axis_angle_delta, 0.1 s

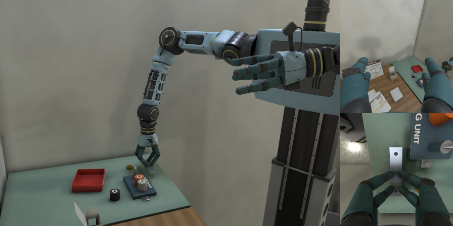R 222 -529 41, 0 0 -100, 91 -42 0, 7, tips 18 -12 130, 19 11 130, -19 11 130, -19 -12 130. L 439 -23 512, 54 -81 -22, -83 -56 3, 112, tips 19 66 131, 19 -66 131, -19 -66 131, -19 66 131. Camera 1020 292 620, -72 -63 -30, -67 74 4

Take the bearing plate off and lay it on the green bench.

right position: -0.3 -0.2 -1.9; rotation: -0.96 0.28 -0.03 0.3; gripper: 0.0; thumb: 0.0 1.5 -0.7; index: 0.0 -2.6 -1.5; middle: 0.0 -2.6 -1.5; ring: 0.0 2.5 -1.5
left position: 0.0 0.0 0.0
